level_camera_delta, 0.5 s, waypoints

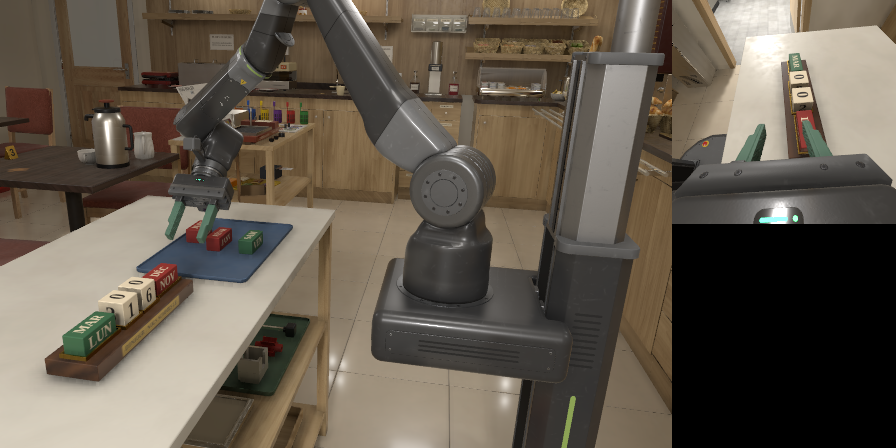R -270 332 947, -16 65 -75, -98 -2 20, 52. Base. Camera 464, 1 31 95, 100 -2 0

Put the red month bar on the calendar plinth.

R569490471499499498558 B500500500
